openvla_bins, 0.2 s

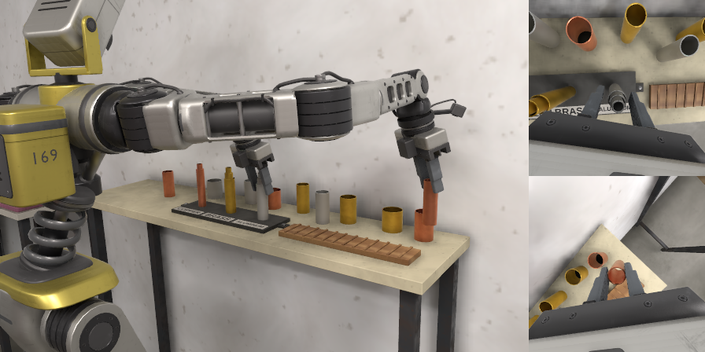R 343 17 991, 32 90 29, 29 20 -94, 28. L -5 29 1218, 27 88 38, 59 16 -79, 44. Base. Camera 393, -4 -97 -22

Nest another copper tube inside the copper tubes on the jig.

122 112 128 128 125 127 0 128 124 127 128 128 128 102 128 128 128
